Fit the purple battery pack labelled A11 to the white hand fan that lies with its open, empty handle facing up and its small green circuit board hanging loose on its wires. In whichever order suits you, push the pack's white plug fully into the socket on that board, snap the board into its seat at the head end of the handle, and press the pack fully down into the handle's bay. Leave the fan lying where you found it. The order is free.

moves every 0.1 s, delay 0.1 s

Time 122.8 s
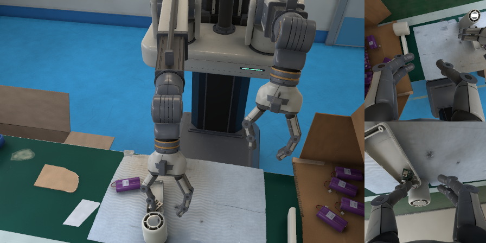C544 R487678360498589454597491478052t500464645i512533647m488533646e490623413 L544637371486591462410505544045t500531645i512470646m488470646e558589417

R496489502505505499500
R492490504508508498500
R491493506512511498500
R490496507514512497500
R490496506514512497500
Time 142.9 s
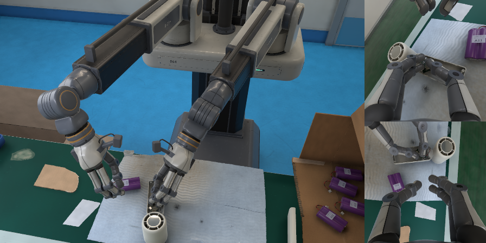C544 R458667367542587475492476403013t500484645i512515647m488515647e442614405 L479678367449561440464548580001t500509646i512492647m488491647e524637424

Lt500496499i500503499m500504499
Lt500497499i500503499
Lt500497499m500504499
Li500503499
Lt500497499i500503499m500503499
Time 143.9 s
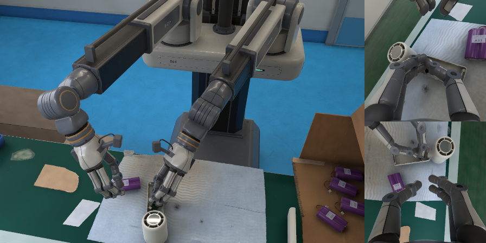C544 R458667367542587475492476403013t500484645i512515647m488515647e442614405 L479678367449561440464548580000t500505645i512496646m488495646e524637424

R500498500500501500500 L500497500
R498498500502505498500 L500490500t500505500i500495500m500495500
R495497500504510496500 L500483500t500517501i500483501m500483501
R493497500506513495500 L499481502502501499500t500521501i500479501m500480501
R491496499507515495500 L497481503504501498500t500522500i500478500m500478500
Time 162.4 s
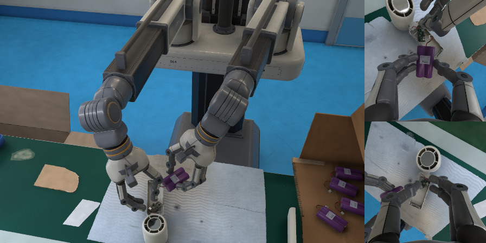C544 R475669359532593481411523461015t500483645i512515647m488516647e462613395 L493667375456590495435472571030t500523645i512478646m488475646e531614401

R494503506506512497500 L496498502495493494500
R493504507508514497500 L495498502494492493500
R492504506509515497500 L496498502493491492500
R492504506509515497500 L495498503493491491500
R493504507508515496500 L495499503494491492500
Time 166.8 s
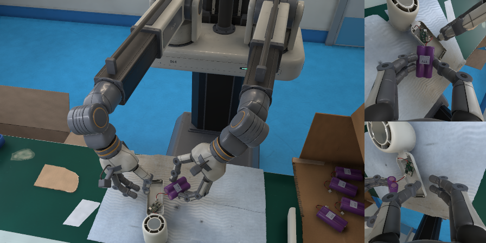C544 R470677372537593492410538520015t500484646i512515647m488516647e455620401 L495674373439579497443459571030t500523645i512477646m488475646e541625399

L500497500501501498500
L499497500502502495500
L499497499503502495500
L499497500503502495500
L499498500502502496500m500510497
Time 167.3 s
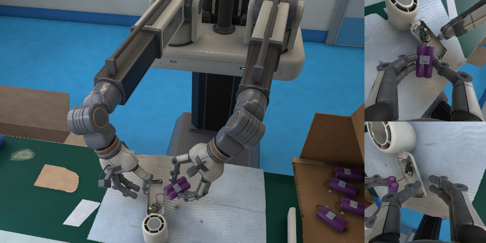C544 R469677372537593492410538521015t500484646i512515647m488516647e455620401 L495674373443582501443460571030t500523645i512477646m488475646e539623396

L499498500501502497500
hold
hold
hold
hold
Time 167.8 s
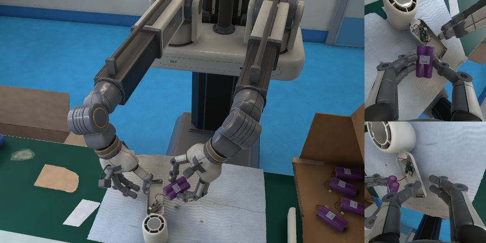C544 R469677372537593492410538520015t500484646i512515647m488516647e455620401 L494673373446584503443461572030t500523645i512477646m488475646e536622394

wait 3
L500499501
L500500501
L500501501
hold
L501500500
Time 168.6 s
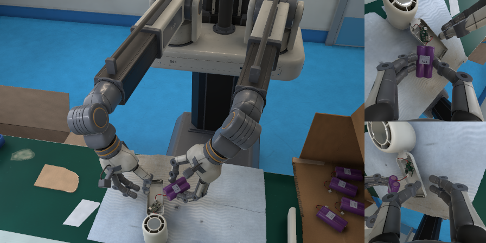C544 R469677372537593492410538521015t500484646i512515647m488516647e455620401 L494674373446584503443461572030t500523645i512477646m488475646e536622394

L501500500
hold
hold
hold
hold
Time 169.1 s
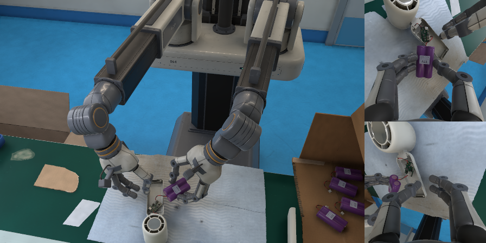C544 R469677372537593492410538520015t500484646i512515647m488516647e455620401 L494675372446584503443461572030t500523645i512477646m488475646e536623394

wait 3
L500499501
hold
L500500501
hold
hold
L500499500
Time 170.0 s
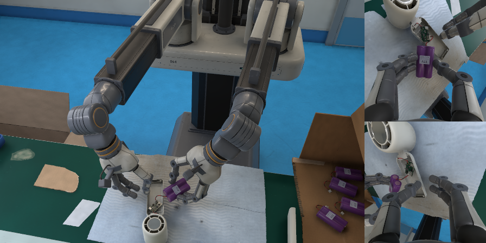C544 R469677372537593492410538520015t500484646i512515647m488516647e455620401 L494675372446584503443461572030t500523645i512477646m488475646e536623394

hold
hold
hold
hold
hold
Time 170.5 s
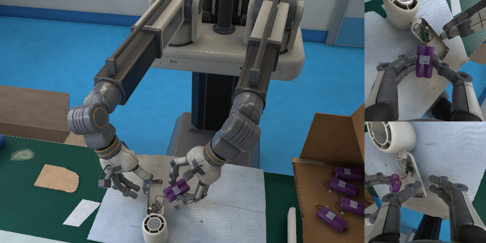C544 R469677372537593492410538520015t500484646i512515647m488516647e455620401 L494675372446584503443461572030t500523645i512477646m488475646e536623394

hold
hold
R501498498499497499500
R503497495498494498500
R503498494498494497500
R503498495497494497500
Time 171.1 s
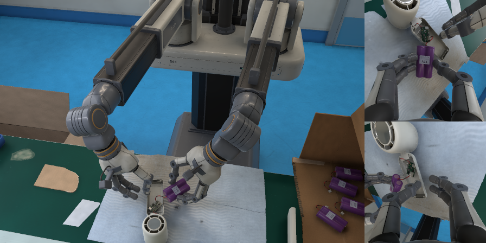C544 R470677371538592492410539518015t500484646i512515647m488516647e454620400 L494675372446584503443461572030t500523645i512477646m488475646e536623394

R503497495497493497500
R503497494497493498500
R504499494498494497500
R505501495498494497500
R505502496498495498500
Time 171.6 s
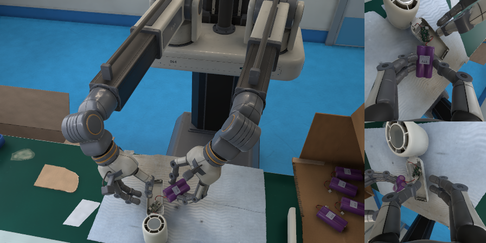C544 R472677367544589493410544504015t500484646i512515647m488516647e453621396 L494675372446584503443461572030t500523645i512477646m488475646e536623394

R505502498498496499500
R503501499499498499500
hold
hold
hold
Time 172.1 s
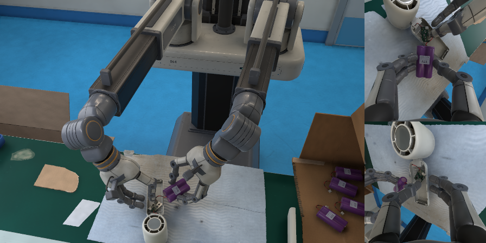C544 R473678366547588493412547497015t500484645i512515647m488516647e453623394 L494675372446584503443461572030t500523645i512477646m488475646e536623394

hold
hold
hold
R501499501
R501500501
R501501501
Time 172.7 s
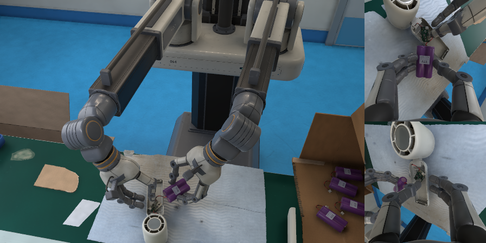C544 R473678366547588493412547498015t500484645i512515647m488516647e453623394 L494675372446584503443461572030t500523645i512477646m488475646e536623394

R500501501499500500500 L501499502
R500501502497500500500 L500501503497500500500
R500502504494500500500 L500503504494500499500
R500502505493500500500 L500503506493500499500
R500502505492500500500 L500503506492500500500
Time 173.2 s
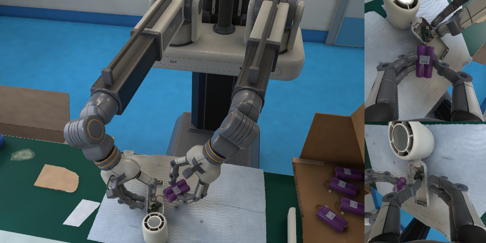C544 R473680367547588488412546495015t500484645i512515647m488516647e453624397 L494677373447585499443465574030t500523645i512477646m488475646e536624396

R500502504491500499500 L500504505491500500500i500506499m500511497
R500503504492500499500 L500504505492500499500
R500502503493500500500 L500503504493500499500
R500502503495501500500 L500502503495500500500
R500501502497500500500 L501501502497500500500
